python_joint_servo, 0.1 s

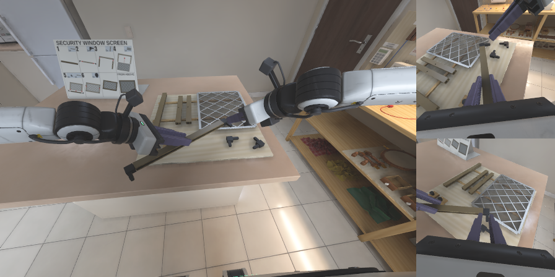R joints 121 53 -119 124 -115 44 58, 531 -129 1023, 64 35 -69, 47 -88 -1, 20. L joints 111 51 -117 123 -103 26 23, 480 44 988, 41 -65 -64, -85 -53 0, 23. Torso joints 343. Base. Head -5 45. Camera 151 -7 1314, 70 -6 -71, -9 -100 0
right.servo_j([2.114, 0.922, -2.079, 2.172, -2.014, 0.767, 1.008])
right.gripper.move(0.020)
left.servo_j([1.943, 0.893, -2.050, 2.149, -1.797, 0.446, 0.409])
left.gripper.move(0.023)
torso.move(0.343)
base.move(0.000, 0.000, 0.000)
head.move(-0.087, 0.786)

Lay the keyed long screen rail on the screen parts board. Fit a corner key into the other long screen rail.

right.servo_j([2.132, 0.845, -2.037, 2.233, -2.064, 0.955, 1.282])
left.servo_j([1.871, 0.876, -1.997, 2.053, -1.417, 0.439, -0.090])
left.gripper.move(0.000)
head.move(-0.084, 0.786)
